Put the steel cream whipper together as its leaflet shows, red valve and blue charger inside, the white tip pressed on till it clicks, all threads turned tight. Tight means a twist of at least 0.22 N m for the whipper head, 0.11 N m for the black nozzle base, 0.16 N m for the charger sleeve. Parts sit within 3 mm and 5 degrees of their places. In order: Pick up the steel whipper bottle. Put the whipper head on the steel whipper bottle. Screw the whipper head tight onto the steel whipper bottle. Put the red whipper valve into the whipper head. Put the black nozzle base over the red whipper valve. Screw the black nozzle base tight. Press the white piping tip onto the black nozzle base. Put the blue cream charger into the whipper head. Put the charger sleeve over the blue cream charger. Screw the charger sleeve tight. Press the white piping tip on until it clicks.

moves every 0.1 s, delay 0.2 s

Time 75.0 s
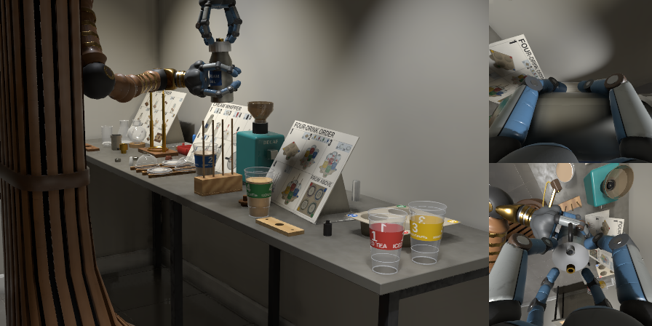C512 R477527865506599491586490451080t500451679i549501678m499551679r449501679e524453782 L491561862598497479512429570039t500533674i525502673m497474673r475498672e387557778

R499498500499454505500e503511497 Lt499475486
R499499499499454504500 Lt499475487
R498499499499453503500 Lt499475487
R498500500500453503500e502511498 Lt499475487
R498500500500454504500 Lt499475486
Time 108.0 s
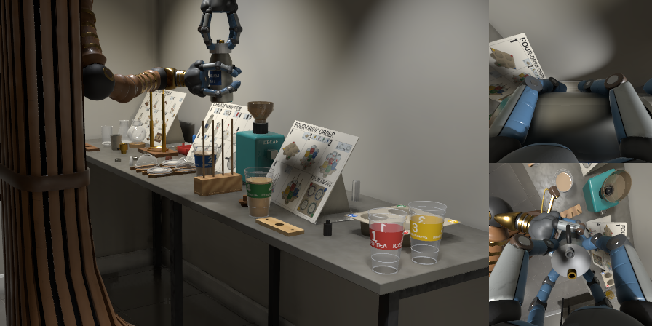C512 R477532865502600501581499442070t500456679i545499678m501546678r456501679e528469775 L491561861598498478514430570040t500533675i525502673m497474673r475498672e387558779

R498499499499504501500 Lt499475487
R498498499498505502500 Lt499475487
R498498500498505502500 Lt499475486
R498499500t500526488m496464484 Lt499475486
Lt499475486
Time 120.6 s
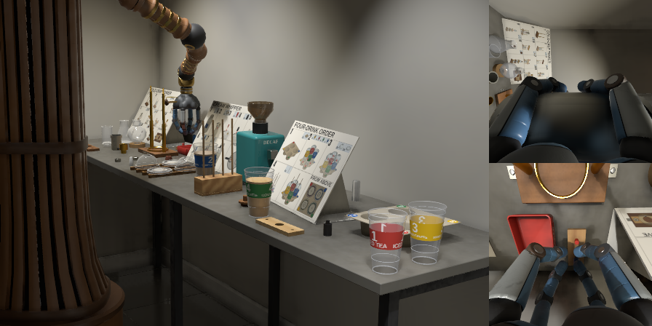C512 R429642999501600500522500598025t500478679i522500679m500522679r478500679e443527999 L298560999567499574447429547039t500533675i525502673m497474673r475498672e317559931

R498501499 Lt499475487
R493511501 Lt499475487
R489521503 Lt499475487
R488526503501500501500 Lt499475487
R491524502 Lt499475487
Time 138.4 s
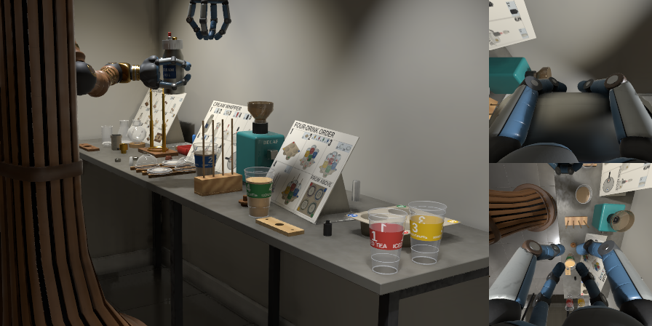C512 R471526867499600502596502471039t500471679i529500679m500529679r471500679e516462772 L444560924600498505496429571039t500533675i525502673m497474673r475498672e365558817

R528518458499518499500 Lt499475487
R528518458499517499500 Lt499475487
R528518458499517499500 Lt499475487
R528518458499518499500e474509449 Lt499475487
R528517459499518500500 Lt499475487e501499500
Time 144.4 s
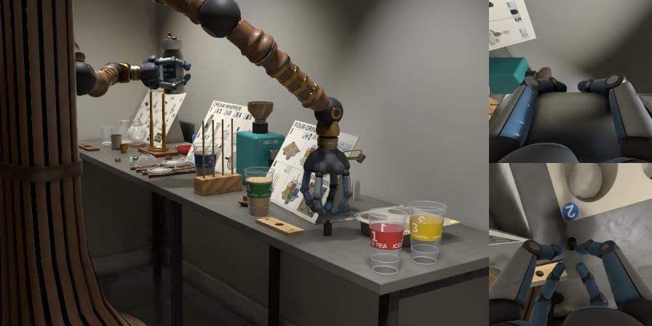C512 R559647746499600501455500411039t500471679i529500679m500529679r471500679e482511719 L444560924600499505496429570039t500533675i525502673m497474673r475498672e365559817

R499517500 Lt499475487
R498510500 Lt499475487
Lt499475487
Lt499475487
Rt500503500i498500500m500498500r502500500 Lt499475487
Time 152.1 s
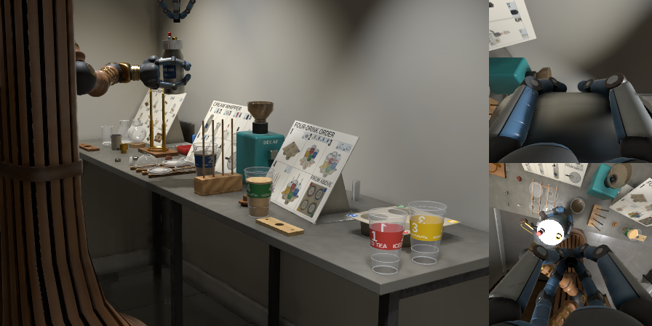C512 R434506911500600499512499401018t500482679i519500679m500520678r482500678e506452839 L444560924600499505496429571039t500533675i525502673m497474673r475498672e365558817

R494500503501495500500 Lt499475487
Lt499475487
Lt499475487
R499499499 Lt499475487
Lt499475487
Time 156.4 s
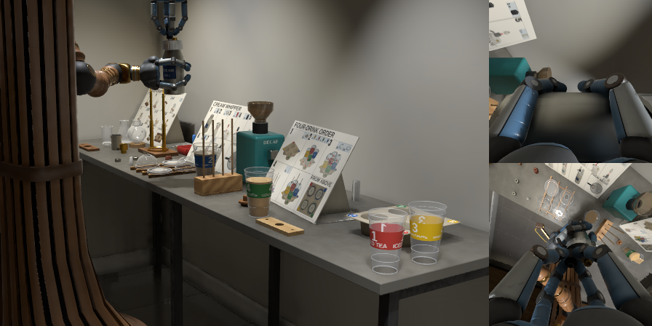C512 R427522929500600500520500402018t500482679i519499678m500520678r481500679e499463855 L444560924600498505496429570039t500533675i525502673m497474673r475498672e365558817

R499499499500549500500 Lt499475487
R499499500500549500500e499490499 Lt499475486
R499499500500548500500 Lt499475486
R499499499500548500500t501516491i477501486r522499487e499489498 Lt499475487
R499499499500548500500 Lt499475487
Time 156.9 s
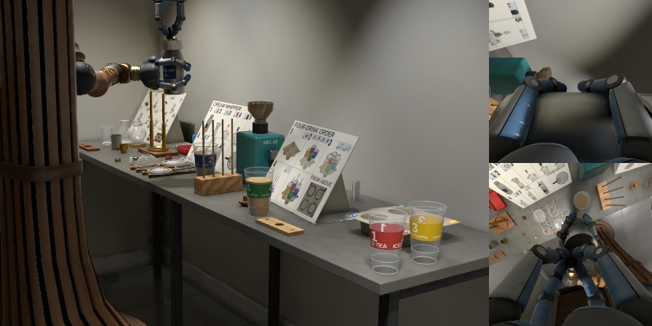C512 R428522929500600500428500431018t500482679i519500678m500520679r481500679e499457854 L444560924600499505496429570039t500532674i525502673m497474673r475498672e365558817

R499499499500548500500e498492500 L498498499t499475487
R498499499500548500500e498491500 Lt499475486
R498499499500548500500e498489499 Lt499475486
R498499499500548500500 Lt499475487
R499499499500549500500e498489498 Lt499475487
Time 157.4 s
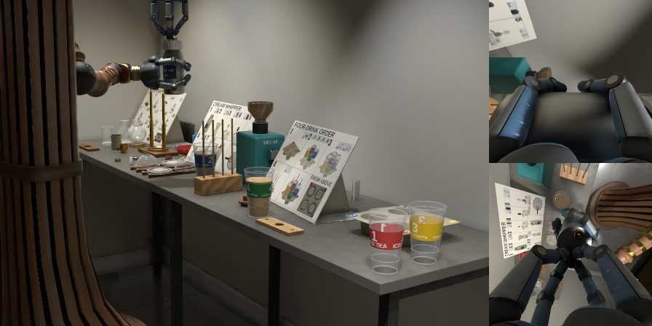C512 R428522929501600501400501506018t500482679i519500678m500520679r482500678e498452853 L444560924600499505496429570039t500532674i525502673m497474673r475498672e365558817

R499499499500549500500 Lt499475487
R499499499500548500500e497488499 Lt499475486
R498499499500548501500e497487498 Lt499475486
R498499499500548501500 Lt499475487
R498499499500548500500e497487498 Lt499475487
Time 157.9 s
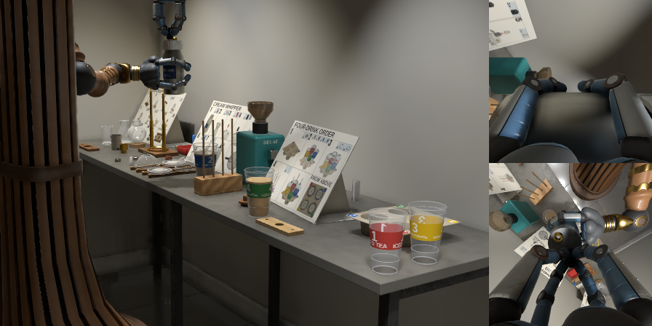C512 R428522928501600500453501588018t500482679i520500678m501520679r482500678e496443852 L444560924600499505496429570039t500532674i525502673m497474673r475498672e365558817

R498499499500548500500t501515491i476502486m499476486r521498487 Lt499475487
R498499499500548500500e495486499 Lt499475486
R498500499500548500500 Lt499475487
R498499500501548500500e494484498 Lt499475487
R498499499500549500500 Lt499475487
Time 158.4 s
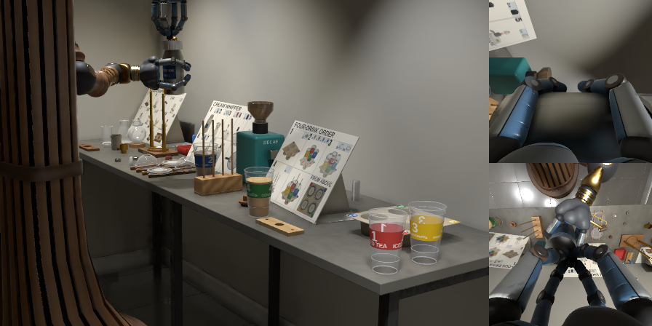C512 R427522928501600499532500595018t500482679i520500679m501520679r482500678e494437851 L444560924600499505496429570039t500532674i525502673m497474673r475498672e365558817

R499499499500549500500e493484498 Lt499475486
R498499500501549500500 Lt499475487
R498499500501550500500e492483498 Lt499475487
R498499499500550501500e490481498 Lt499475487
R499499500500550501500t501516491 Lt499475487
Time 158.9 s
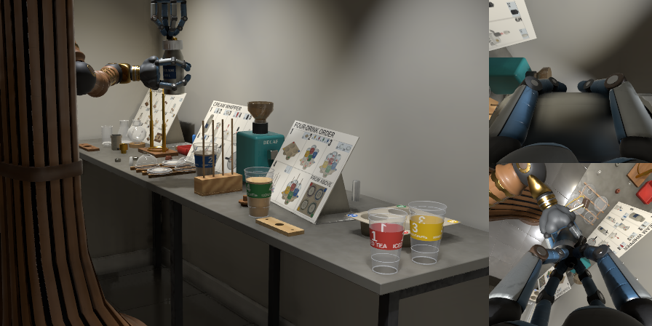C512 R427522928501600500595500530018t500482679i520500679m500520678r482500678e490427850 L444560924600498505496429570039t500533674i525502673m497474673r475498672e365558817

R499499500500535500500 Lt499475486
R499499499500515500500t501516491 Lt499475487
Rt501516491 Lt499475487
Rt501516491 Lt499475487
Rt501514492i479501488m499479488r519499489 Lt499475486
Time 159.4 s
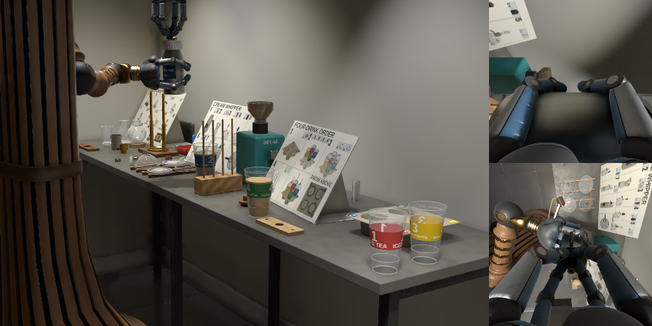C512 R427522929500600499595500470018t500482679i519500679m500519678r482500678e486420849 L444560924600498505496429570039t500533675i525502673m497474673r475498672e365558817

Rt501507497i490501495m500490495r509500496 Lt499475486
R498499499500499500500t500499500i501500500m501500500r499500500e504508502 Lt499475487
R498499499500488500500m500501500e511521503 Lt499475487
R499500500500473500500t500499500i501500500m500502500r499500500 Lt499475487
R499500500500463500500t500499499i501500499m500502499r498500499 Lt499475486
R499499499500457500500t500497499i504500499m500504499r497501499e509519503 Lt499475486
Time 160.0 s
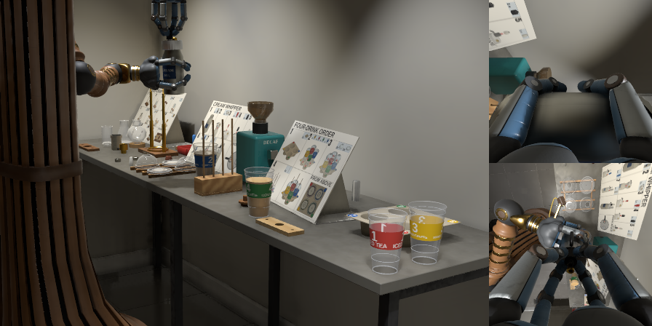C512 R427522928500600500597500477022t500480680i521499679m500521679r480499679e488423849 L444560924600498505495429570040t500533675i525502673m497474673r475498672e365558816

R498500499500453500500t500494499i506500500m500506500r494501500 Lt499475487
R498499499501452500500i506500500m500504500e507518503 Lt499475487
R498499500501451500500t500497500i502500501m500502501r497500501 Lt499475487
R498499500500451499500e505517504 Lt499475487
R498500499500451499500 Lt499475487
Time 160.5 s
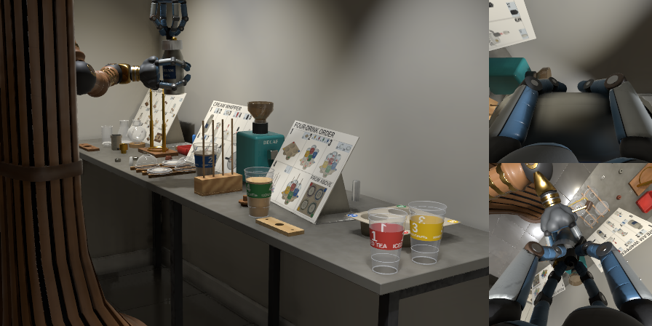C512 R427522928499600500583501555033t500474679i527500679m500526678r475500679e494434850 L444560924600498505495429570039t500533675i525502673m497474673r475498672e365558817

R498500500500451500500e504516503 Lt499475487
R498500500500451500500 Lt499475487
R498499499500452499500e503515503 Lt499475487
R498499499500452499500 Lt499475487
R497499500500451500500e502515504 Lt499475487
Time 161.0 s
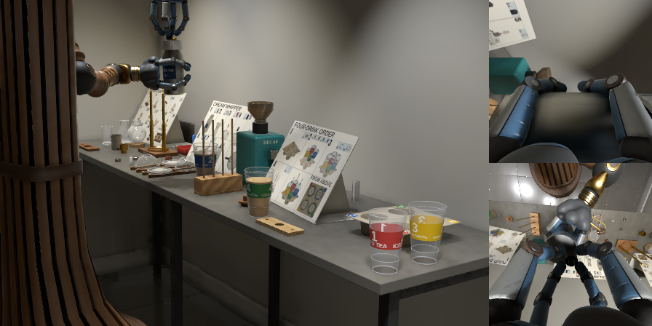C512 R427522929499600500504500600034t500473679i527500679m500526679r474500679e497443852 L444560924600498505495429571039t500533675i525502673m497474673r475498672e365558817

R498500499500452500500 Lt499475487
R498499499500453499500e501511503 Lt499475487
R498499499500454499500 Lt499475487
R498499500500456500500e500505502 Lt499475487
R498500500500457500500e500499500 Lt499475487
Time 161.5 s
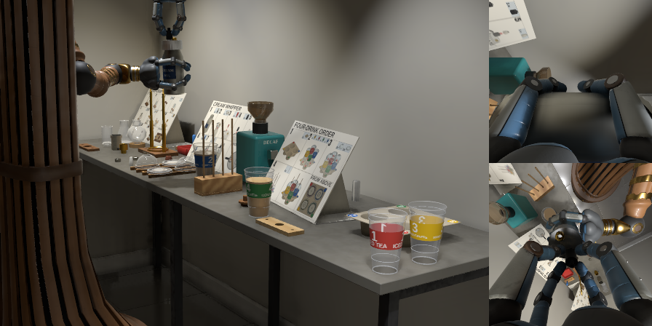C512 R427522928500600500423500564034t500473679i527500679m500526679r474500679e498450853 L444560924600498505495429571039t500533675i525502673m497474673r475498672e365558817

R498499500500455499500 Lt499475487
R498499499500454499500e501510502 Lt499475487
R499499499500453500500 Lt499475487
R499500499500453500500e502511501 Lt499475487
R499500499500454500500 Lt499475487
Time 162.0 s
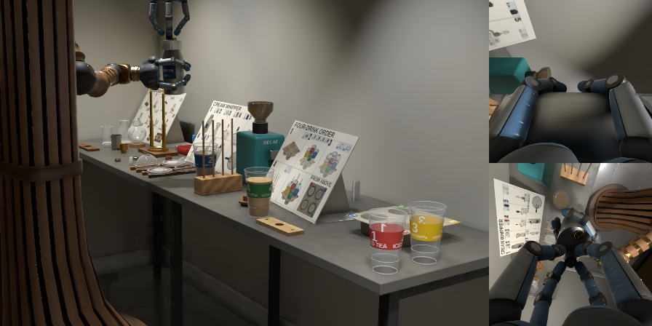C512 R427522928500600500401500484034t500473679i527500679m500526679r474500679e498453854 L444560924600498505495429571039t500533675i525502673m497474673r475498672e365558817

R498499500500454500500e500511503 Lt499475487
R498499500500453500500 Lt499475487
R498499500501453499500e500509502 Lt499475487
R498500499501453500500 Lt499475487
R498499499500453500500e500506501 Lt499475487
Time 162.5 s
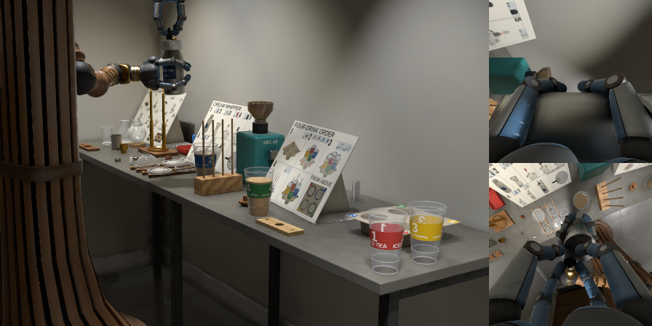C512 R427522929500600500459500409034t500473679i527500679m500526679r474500679e499460855 L444560924600498505495429571039t500533675i525502673m497474673r475498672e365558817

R499499499500454500500i499500500m500499500r501500500 Lt499475487
R498499500500466499500t500505500i494500500m500495500r506500500 Lt499475487
R498500500500484500500 Lt499475487
Rt500505500i494500500m500495500r506500500 Lt499475487
Rt500505500i494500499m500494499r506500499 Lt499475487
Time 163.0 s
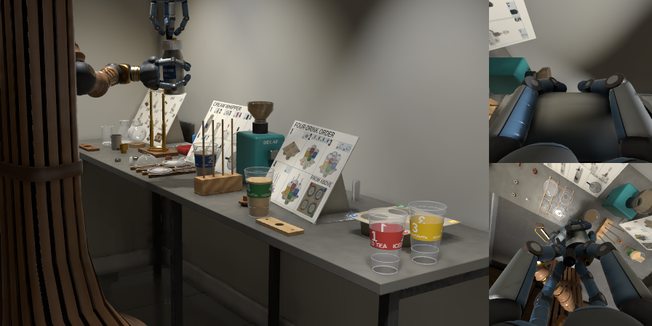C512 R427522929500600500532500405029t500476679i524500680m500524679r476500679e499464855 L444560924600498505495429571039t500533675i525502673m497474673r475498672e365559817

R499499499500513499500t500505500i494500499m500494500r501500499e500494499 Lt499475487
R499499499500532499500t500499500i498500499 Lt499475487
R498499499500544500500t500505497i491501495m500492496r510500495e500494499 Lt499475487
R498500499500547500500t500511493i483501490m500484490r520500490 Lt499475487
R498500500500546500500t500518490i476501485m500477485r527500485e500491498 Lt499475487
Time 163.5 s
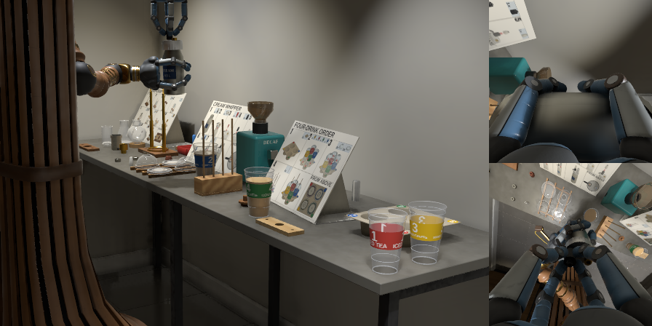C512 R427522929500600500511500401021t500479680i520499680m500520680r478500680e499462855 L444560924600498505495429570039t500533675i525502673m497474673r475498672e365559816

R499499500500546500500 Lt499475487
R499498499500547500500t500516491i477501486m499478486r524499486 Lt499475487
R498499499500547500500e499491499 Lt499475487
R498499499500547499500 Lt499475487
R498499500500547499500e499490499 Lt499475487
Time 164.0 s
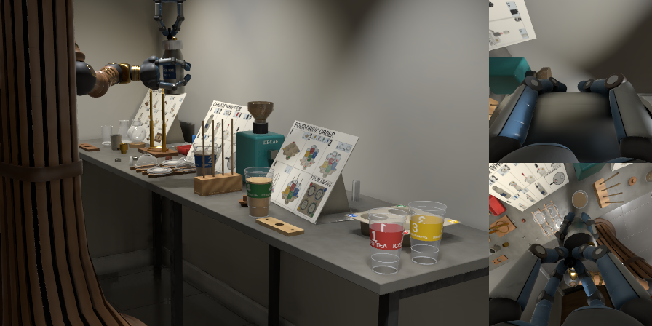C512 R427522928500600500424500435018t500481678i518499679m500518679r481500679e499457854 L444560924600498505496429570039t500533675i525502673m497474673r475498672e365559817

R498499500500546500500 Lt499475487
R499499499500546500500e499490498 Lt499475487
R499499499500547500500 Lt499475487
R498499499500547500500e499490498 Lt499475487
R498499499500548500500e498488498 Lt499475487
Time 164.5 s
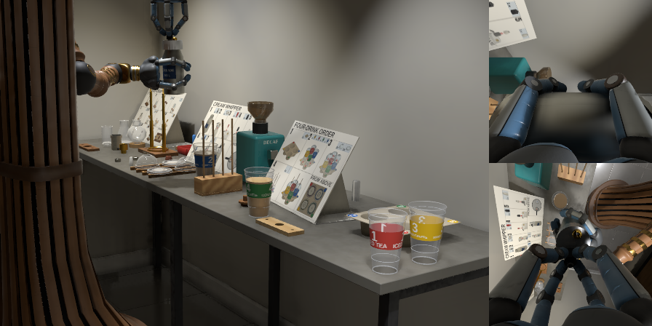C512 R427522929501600500400501509018t500481678i519500679m500519679r481500679e498452853 L444560924600498505496429570039t500533675i525502673m497474673r475498672e365558817

R498499499500549501500e497486498 Lt499475487
R498499500500549501500 Lt499475487
R499499500500549500500e497489499 Lt499475487
R499499499500549500500r523498486 Lt499475487
R498499499500549501500e496486498 Lt499475487
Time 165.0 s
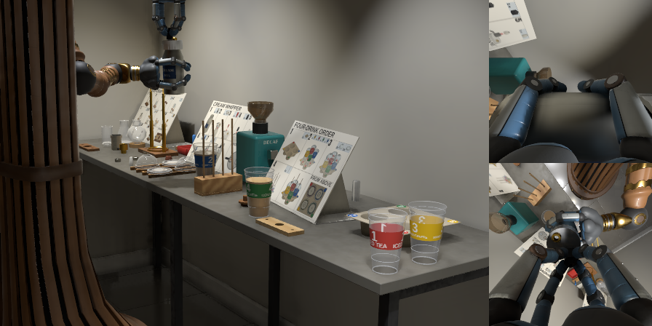C512 R427522929500600500447500585018t500481678i519500679m500519679r481500679e497445852 L444560924600498505495429570039t500533675i525502673m497474673r475498672e365558816

R498499499500549501500 Lt499475487
R498498499500548500500e495486499 Lt499475487
R498499499500548500500e495485498 Lt499475487
R498499499500549500500 Lt499475486
R498499499500549501500e494484497 Lt499475487
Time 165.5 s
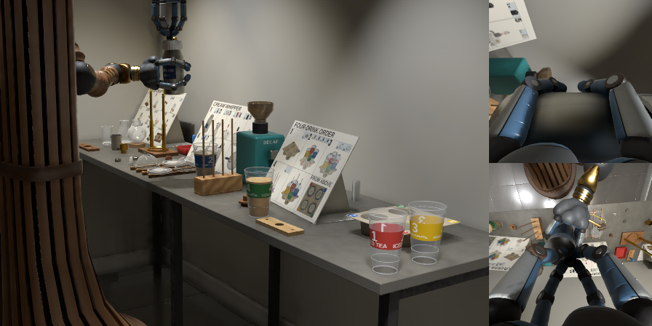C512 R427522928501600500536500593018t500481678i519500679m501518678r481500678e494436851 L444560924600498505495429570039t500533675i525502673m497474673r475498672e365558816

R499499500501549501500m498478486r523497487 Lt499475487
R499499499501549500500e493483497 Lt499475487
R499498499500549500500 Lt499475487
R498499499500549500500e491483499 Lt499475487
R498499500501549500500 Lt499475486
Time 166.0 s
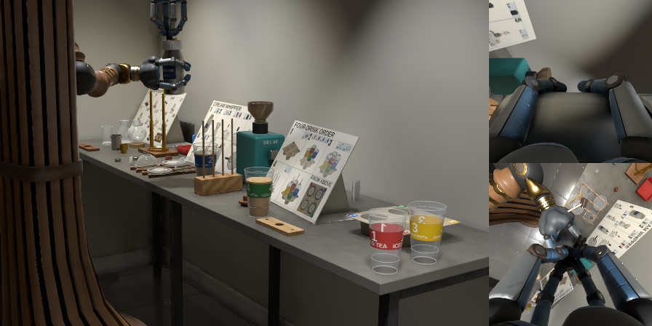C512 R427522929501600500596499526018t500480678i519499679m500518678r481500679e490427850 L444560924600498505495429570039t500532674i525502673m497474673r475498672e365558816

R498499500501536500500e492486498 Lt499475487
R498499499500516500500 Lt499475487
Lt499475487
Lt499475487
Rt500515491i478500487m499479487r522498487 Lt499475487
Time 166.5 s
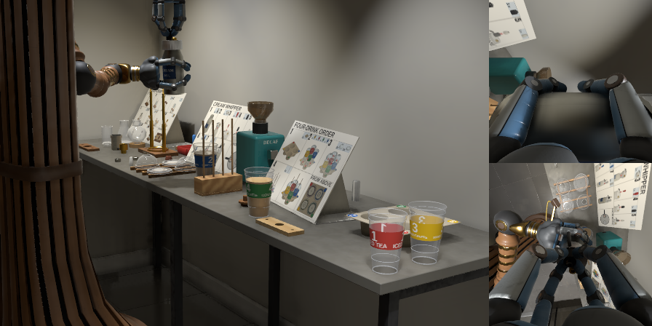C512 R427522929501600500591499458018t500480678i518500679m500518678r481499679e485418849 L444560924600498505495429570039t500532674i525502673m497474673r475498672e365558817

Rt500507497i489500495m499490495r511499495 Lt499475487
Rt500499500i500500501m500500501r501500500e506509500 Lt499475487
R498499499500489500500i501500500m500501500r499500500e513522502 Lt499475487
R499499499500473500500t500499499i501500499m500502499r499500499 Lt499475487
R499499500500463500500t500499499i502500499m500502499r498500499 Lt499475487
R499500499500458500500t500497499i503500499m500503499r497501499 Lt499475487
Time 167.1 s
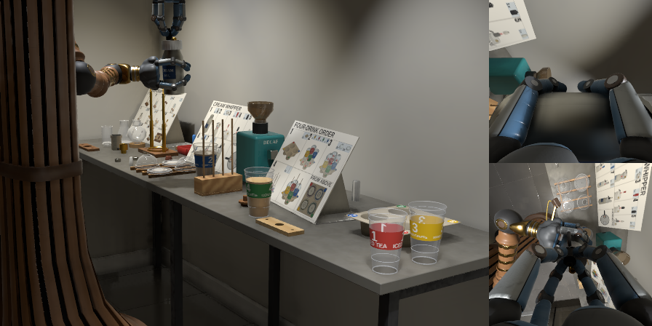C512 R427522928500600500593500464022t500478679i520500680m500519679r479499680e488422850 L444560924600498505495429570039t500532674i525502673m497474673r475498672e365558816

R498500499500454500500t500495500i506500499m500506500r494501500e508519503 Lt499475487
R498499499500452500500r495501500 Lt499475487
R498499499500452500500t500499501r497500501e506518503 Lt499475487
R498500500500452500500i501500501m500501501 Lt499475487
R498500500500452499500t500501500e505517504 Lt499475487
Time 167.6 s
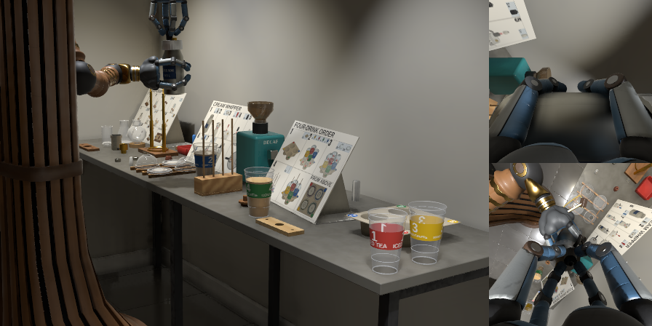C512 R427522928500600500590500543032t500473678i525500678m500525678r474500679e493433850 L444560924600498505495429570039t500533675i525502673m497474673r475498672e365558816

R498499500500453499500 Lt499475487
R498499500500453500500e504516503 Lt499475487
R498500499500452500500 Lt499475487
R498500499500452499500e503514503 Lt499475487
R498500499500452499500 Lt499475487
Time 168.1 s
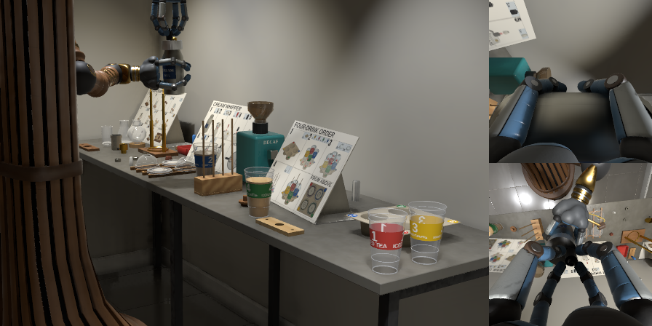C512 R427522929500600500522500598032t500474679i527500679m500526679r473499679e496442851 L444560924600498505495429571039t500533675i525502673m497474673r475498672e365558817

R498499500500452499500e502513503 Lt499475487
R498500500499452500500 Lt499475487
R498499500499453500500e501511503 Lt499475487
R498500499500455500500e500506502 Lt499475487
R498499499501456499500e500500500 Lt499475487
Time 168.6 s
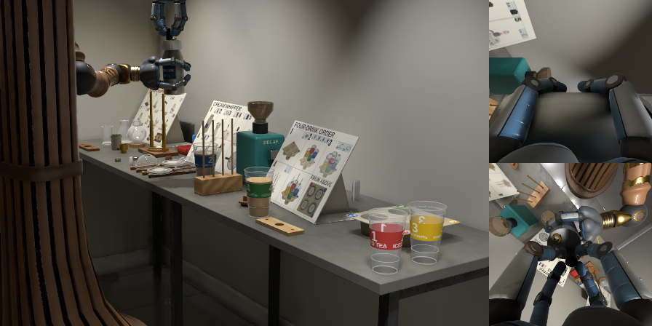C512 R427522929500600500436500577032t500474679i527500679m500526679r473499679e498450853 L444560924600498505495429571039t500533675i525502673m497474673r475498672e365558817

R498499499500456499500 Lt499475487
R498499499500455500500e501509502 Lt499475487
R499500500500453500500 Lt499475487
R499499500500452500500e501511502 Lt499475487
R498499499500452500500 Lt499475487
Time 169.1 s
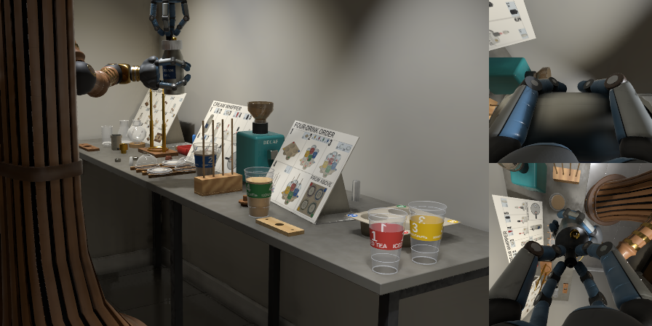C512 R427522928500600500400500501032t500474679i527500679m500526679r473499679e498453853 L444560924600498505495429571039t500533675i525502673m497474673r475498672e365558817

R498499499500452499500e501511502 Lt499475487
R498500500500452499500e500510503 Lt499475487
R498499500500452500500e500509502 Lt499475487
R498500499500452500500 Lt499475487
R499500499500452500500e501510501 Lt499475487
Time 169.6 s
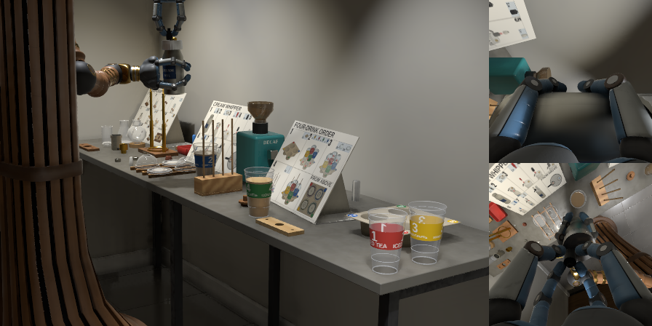C512 R427522929500600500438500421032t500474679i527500679m500526679r473499679e499459854 L444560924600498505495429571039t500533675i525502673m497474673r475498672e365558817

R499499499500453500500 Lt499475487
R498499500500455500500t500502500i497500500m500498500r503501499e500506501 Lt499475487
R498500500500470500500t500505500i495500500m500495500r506501499 Lt499475487
Ri494500500 Lt499475487
R498499499501498500500t500505500i494500500m500494500r505500500 Lt499475487
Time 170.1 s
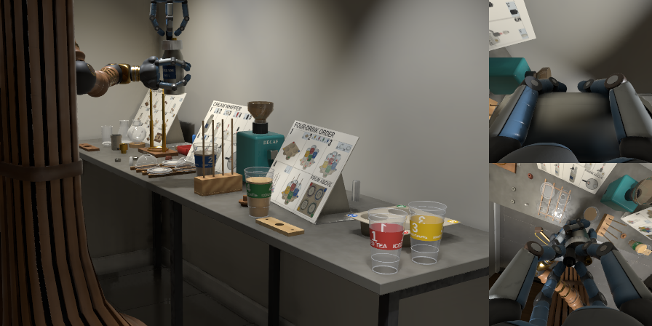C512 R427522928500600500523500403032t500474679i526500679m500526679r474500679e499463855 L444560924600498505495429571039t500533675i525502673m497474673r475498672e365558817

R498499499500502500500t500505500i494500500m500494500r500499500 Lt499475487
R499499499500518500500t500499500i494500500m500494500r499500500 Lt499475487
R498500499500536500500t500503498i495500497m500495497r505500498e500494499 Lt499475487
R498500499500545499500t500509495i488501492m500487492r515500493 Lt499475487
R498500500500547499500t500516491i481501487m500480487r523500487 Lt499475487
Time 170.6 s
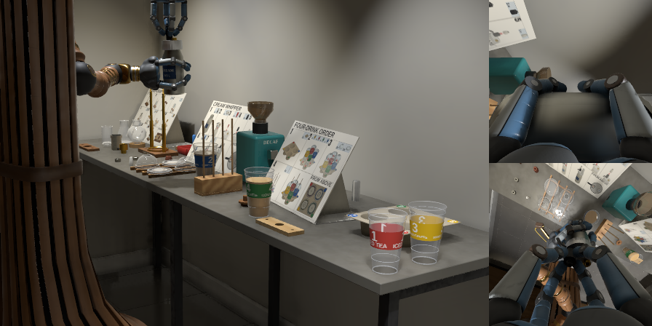C512 R427522929500600500522500403021t500479680i519500680m500520680r477500679e499463855 L444560924600498505495429570039t500533675i525502673m497474673r475498672e365559816

R498499500500547500500t500517491i478501487m499477486r524499486e500494499 Lt499475487
R499499500500547500500i478501487 Lt499475486
R499499499500547500500e500492498 Lt499475486
R498499499500547500500e499489498 Lt499475487
R498499499500546500500i479501487m498477486r523498487 Lt499475487
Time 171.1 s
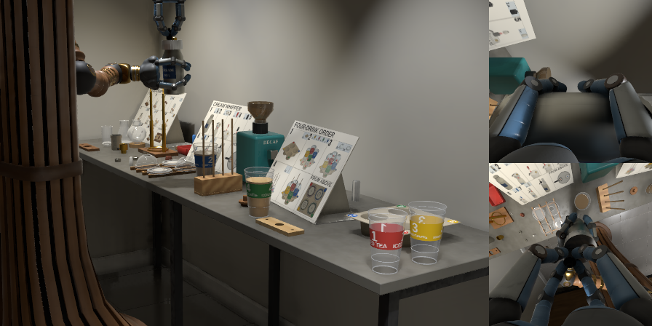C512 R427522929500600500439500420018t500481678i518500678m501518679r480501678e499459854 L444560924600498505495429571039t500533674i525502673m497474673r475498672e365558817

R498499500500546500500e499491499 Lt499475487
R498499500500547500500 Lt499475487
R498499500500547500500e499489498 Lt499475486
R498499499500547500500 Lt499475486
R499499499500547500500e498490499 Lt499475487
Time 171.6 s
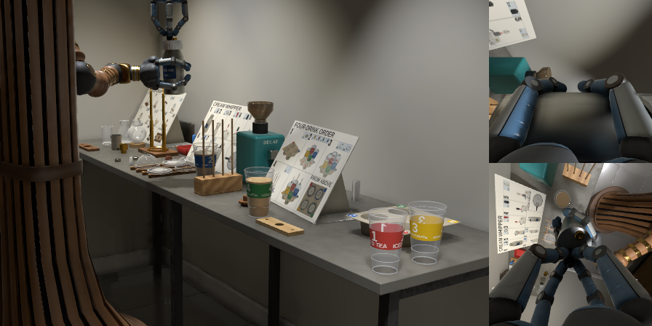C512 R427522929500600500400500497018t500481678i518500678m500519679r480501678e498453853 L444560924600498504496429571040t500533675i525502673m497474673r475498672e365558817

R499499499500548500500 Lt499475487
R499499499500549500500m497477485r522497487e498489498 Lt499475487
R498499500500549500500 Lt499475487
R498499500500549501500e497487498 Lt499475486
R499499499500549501500 Lt499475487
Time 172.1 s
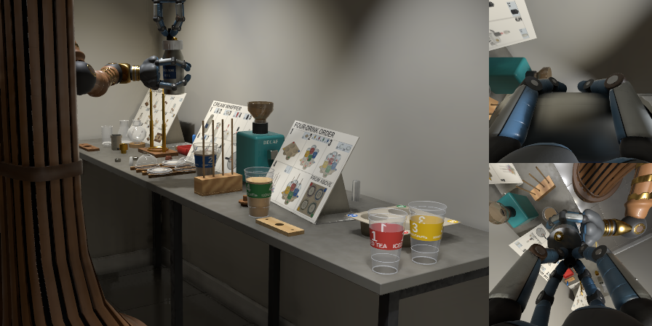C512 R427522928501600500436500577018t500481678i518500678m500519679r480501678e497447852 L444560924600499505496429570039t500533675i525502673m497474673r475498672e365558817

R499499499500549500500e497487498 Lt499475487
R499499499500549500500e496486498 Lt499475487
R498499499500549501500m496478486 Lt499475486
R498499499500548501500e496486497 Lt499475486
R499499499500548500500 Lt499475487
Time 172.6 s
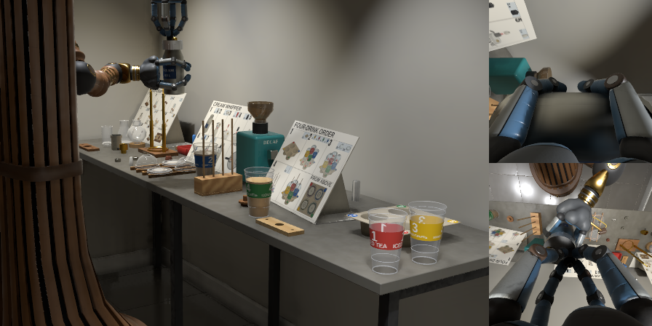C512 R427522929501600500533500594018t500481678i518500678m500518678r480500678e494437851 L444560924600499505496429570039t500532674i525502673m497474673r475497672e365558816

R499499499500549500500e493483498 Lt499475487
R498499499501549500500 Lt499475487
R498499499501549500500e493483497 Lt499475486
R498499499500549500500 Lt499475486
R499499499500549500500e491483498 Lt499475487
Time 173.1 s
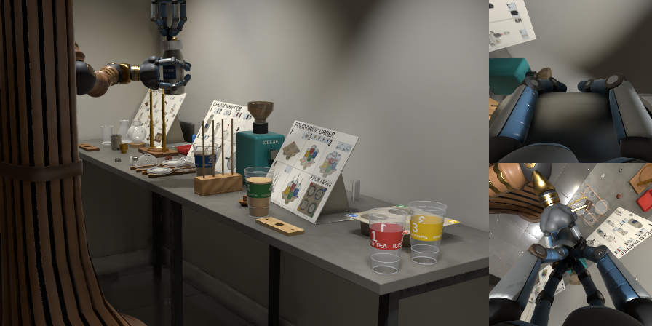C512 R427522929501600500592500539018t500480679i518500678m500518678r480500678e491429851 L444560924600498505495429570039t500532674i525502673m497474673r475497672e365558816

R498499499501547500500 Lt499475487
R498499499501530500500 Lt499475487
R498499499500511500500 Lt499475487
Lt499475487
Lt499475487
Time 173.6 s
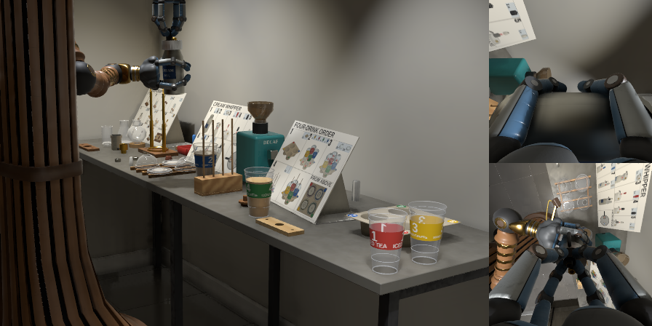C512 R427522929501600500591499459018t500480679i518500678m500518678r480500678e487421850 L444560924600498505495429570039t500532674i525502673m497474673r475498672e365558816

Rt500513492i483501490m497482490r518498490 Lt499475487
Rt500505498i493500497m499493497r507499497 Lt499475487
R498499499500498500500t500499500i501500500m500501500r499500500e506510501 Lt499475487
R498499499500485500500t500499500m500501500e513522502 Lt499475487
R499499499500471500500t500498499i502500499m500502499r499500499 Lt499475487
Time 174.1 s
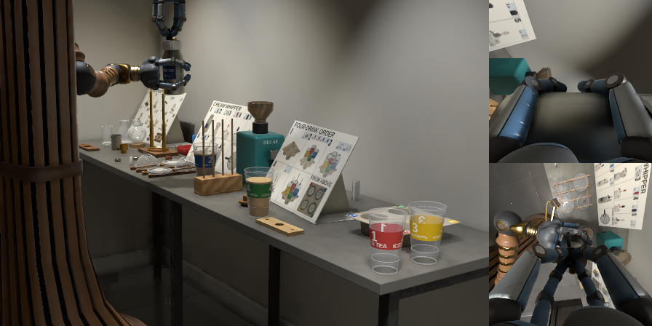C512 R427522929500600500591499458019t500480679i518500679m500519678r479500678e486421850 L444560924600498505495429570039t500532674i525502673m497474673r475498672e365558816

R499500499500462500500t500498499i502500499m500502499r498500499 Lt499475487
R499500500500457500500t500496500i505499500m500505500r495501500e508519503 Lt499475487
R498499499500453500500t500496500i506499500m500505501 Lt499475487
R498499499500452500500t500498500i505500500r498500501e507518502 Lt499475487
R498499500500452500500i502500500 Lt499475487
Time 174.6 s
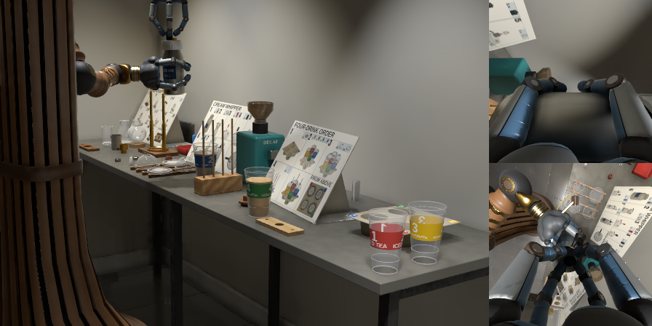C512 R427522929500600500598500520028t500475679i523500678m499523678r475500678e492431850 L444560924600498505495429570039t500532674i525502673m497474673r475498672e365558816

R498500500500451499500e505517504 Lt499475487
R498500500500451499500 Lt499475487
R498500500500452500500r499500500e504516503 Lt499475487
R498499499500452500500 Lt499475487
R498499499500452499500m501501500e503515503 Lt499475487
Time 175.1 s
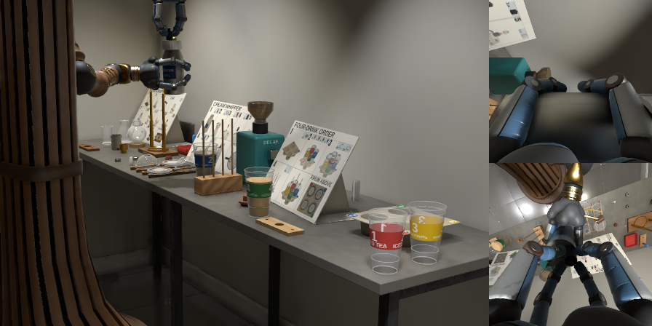C512 R427522929500600500542500591032t500474679i526500678m499525679r474500679e496440852 L444560924600498505495429571039t500532674i525502673m497474673r475498672e365558817

R498500499500451499500 Lt499475487
R498499500500451500500e502514503 Lt499475487
R498500500499452500500 Lt499475487
R498499500500453499500e501513504 Lt499475487
R498499499500454499500e501508502 Lt499475487
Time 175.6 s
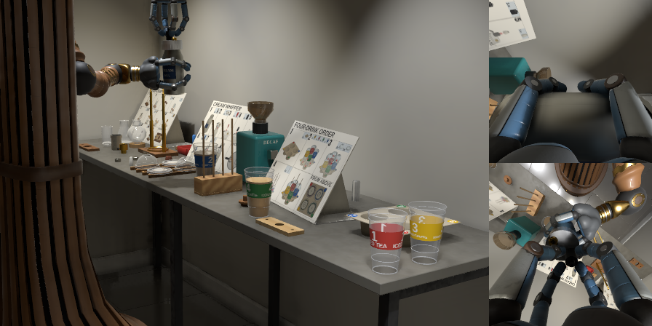C512 R427522929500600500453500588033t500474679i526500678m500526679r473500679e498448852 L444560924600498505495429571039t500532674i525502673m497474673r475498672e365558817

R498499499500455500500e500500500 Lt499475487
R498500499500454500500 Lt499475487
R499499499500452499500e501509502 Lt499475487
R499500500500452499500e501509502 Lt499475487
R498499500500456500500t500503500i498500500m500497500r503500500 Lt499475487
